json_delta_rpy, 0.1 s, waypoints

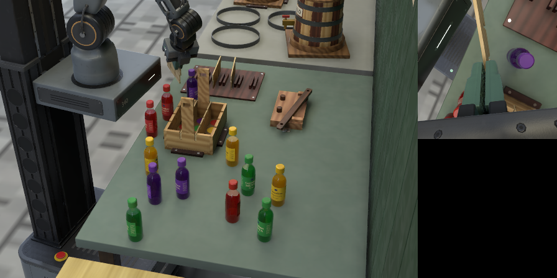R 275 122 159, -35 36 -86, 71 70 0, 2. Base. Camera 1018 -1358 993, -33 76 -56, 92 39 -1

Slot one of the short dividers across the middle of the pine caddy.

{"arm": {"position": {"x": 40.4, "y": -55.3, "z": 25.9}, "rotation": {"roll": 0.4, "pitch": 0.8, "yaw": 17.3}, "grip": 0.00}}
